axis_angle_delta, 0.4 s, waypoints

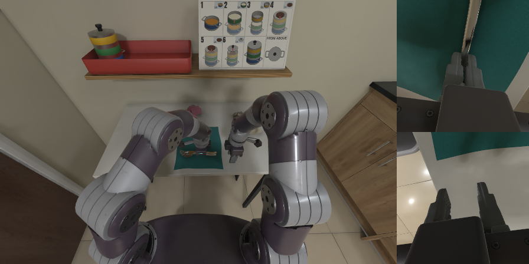R 414 -164 66, 1 0 -100, 100 0 1, 38. L 461 -13 39, 24 0 -97, -97 0 -24, 7. Base. Head 0 48. Camera 21 -1 686, 67 0 -74, 0 -100 0

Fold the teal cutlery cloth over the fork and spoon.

right position: 0.0 0.0 0.0; rotation: -0.87 0.23 0.44 0.7
left position: 0.0 0.0 -0.3; rotation: -0.14 -0.48 -0.86 0.7; gripper: 0.4
base: 0.0 0.0 0.0
